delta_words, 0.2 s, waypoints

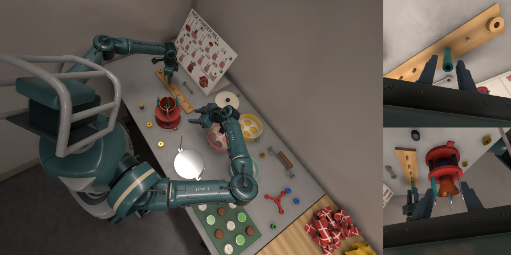R 87 833 458, -62 71 33, -46 0 -89, 52. L -40 947 774, 0 100 0, 16 0 99, 37. Base. Camera 1020, 8 90 43, 100 -9 0

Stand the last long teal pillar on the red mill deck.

R tipaway 0 L left 1 up 1 cw 1 close 37 B500500500
